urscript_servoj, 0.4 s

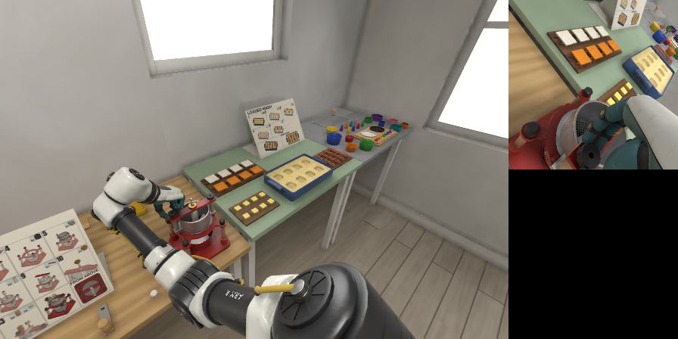R joints 42 6 71 -33 -105 73, 548 -387 216, 0 0 -100, 4 -100 0, 25, tips 14 27 124, 24 67 125, 7 67 125, -10 43 56, -22 42 51. Torso joints 445. Base. Camera 40 -79 746, 43 -71 -56, -86 -52 0
servoj([0.7265, 0.1129, 1.2331, -0.5787, -1.8303, 1.2655])
rq_move(188)
set_thumb([0.014, 0.027, 0.124])
set_index([0.024, 0.067, 0.125])
set_middle([0.007, 0.067, 0.125])
set_ring([-0.010, 0.043, 0.056])
set_little([-0.022, 0.042, 0.051])
set_torso([0.445])
set_base([0.000, 0.000, 0.0000])

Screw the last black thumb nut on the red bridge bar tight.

servoj([0.5179, 0.2935, 1.6283, -0.0531, -1.5923, 0.5085])
rq_move(169)
set_thumb([0.015, 0.023, 0.124])
set_index([0.024, 0.070, 0.125])
set_middle([0.006, 0.071, 0.125])
set_ring([-0.010, 0.040, 0.063])
set_little([-0.021, 0.040, 0.055])
set_base([0.000, 0.000, -0.0001])
